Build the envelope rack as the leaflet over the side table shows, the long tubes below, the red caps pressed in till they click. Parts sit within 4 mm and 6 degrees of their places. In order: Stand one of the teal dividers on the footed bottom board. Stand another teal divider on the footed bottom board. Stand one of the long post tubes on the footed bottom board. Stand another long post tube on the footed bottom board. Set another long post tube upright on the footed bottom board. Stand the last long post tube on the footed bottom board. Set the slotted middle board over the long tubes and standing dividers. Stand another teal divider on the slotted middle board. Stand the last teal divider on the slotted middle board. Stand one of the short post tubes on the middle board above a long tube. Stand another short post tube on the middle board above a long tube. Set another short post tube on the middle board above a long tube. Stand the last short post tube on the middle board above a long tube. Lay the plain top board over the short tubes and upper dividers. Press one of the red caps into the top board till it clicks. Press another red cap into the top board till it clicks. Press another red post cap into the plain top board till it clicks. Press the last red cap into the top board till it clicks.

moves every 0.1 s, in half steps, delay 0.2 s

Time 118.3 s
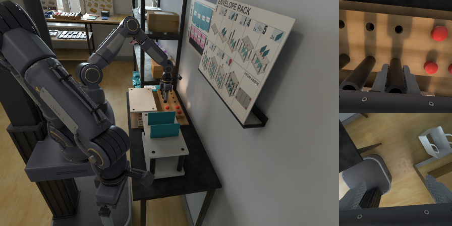C536 R474636323500600500486500401110e419532355 L508678534500600500521500402025e451566530

L497488499
L497468499
L499442498
L501418496
L501408479
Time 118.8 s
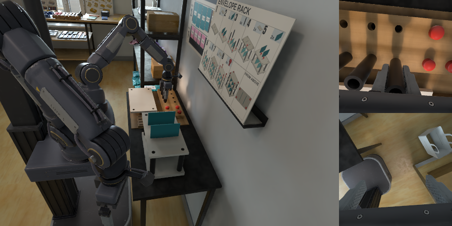C536 R474636323500600500486500401110e419532355 L508673534500600500521500402025e449564530

L504412453
L506422427
L509434411
L509442405
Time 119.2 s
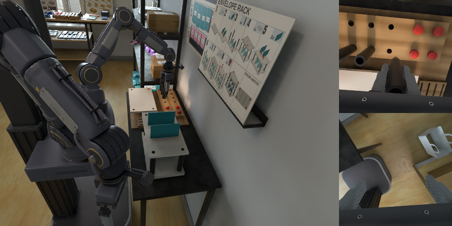C536 R474636323500600500486500401110e419532355 L509655527501600500521500402025e443555525

L510446406
L507446405
L509444403e504486473
L509444403
